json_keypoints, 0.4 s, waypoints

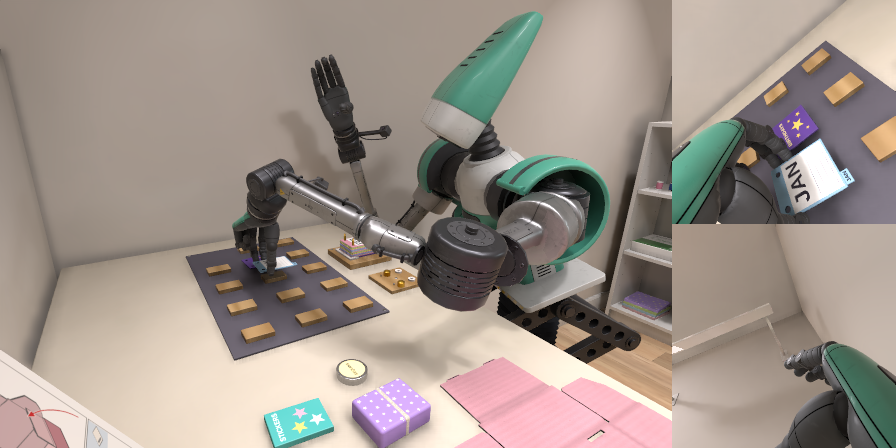R 451 -113 393, 27 88 39, 20 -45 87, 96, tips 15 -12 123, 21 106 124, 4 106 125, -13 107 122, -28 104 102. L 624 64 42, 1 -1 -100, -36 93 -2, 53, tips 15 -12 125, 24 -80 125, 6 -81 126, -10 -41 61, -22 -40 55. Base. Camera 578 820 362, -13 -94 -31, -99 14 -1
{"right": {"points": [418.1, -218.2, 346.8, 439.3, -86.7, 342.8, 462.5, -138.5, 443.9], "thumb": [15.0, -12.1, 123.1], "index": [21.1, 105.7, 124.2], "middle": [4.0, 106.4, 125.3], "ring": [-12.5, 106.8, 121.6], "little": [-28.2, 104.4, 102.2]}, "left": {"points": [623.3, 65.6, 161.9, 611.3, 98.2, 41.4, 637.4, 29.9, 42.5], "thumb": [14.8, -12.4, 124.6], "index": [23.6, -80.3, 125.4], "middle": [6.5, -80.8, 125.5], "ring": [-9.5, -41.0, 61.0], "little": [-21.5, -40.1, 55.5]}, "base": [0.0, 0.0, 0.000]}

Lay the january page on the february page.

{"right": {"points": [417.7, -218.3, 347.0, 438.9, -86.8, 343.0, 462.1, -138.6, 444.2], "thumb": [14.9, -12.0, 123.1], "index": [21.1, 105.6, 124.3], "middle": [3.9, 106.3, 125.3], "ring": [-12.6, 106.7, 121.6], "little": [-28.2, 104.3, 102.2]}, "left": {"points": [558.2, 32.1, 182.6, 550.8, 60.2, 62.6, 572.2, 5.9, 62.8], "thumb": [15.8, -17.4, 124.6], "index": [23.4, -78.5, 125.3], "middle": [6.4, -79.6, 125.2], "ring": [-9.6, -40.9, 61.4], "little": [-21.5, -40.1, 54.5]}}
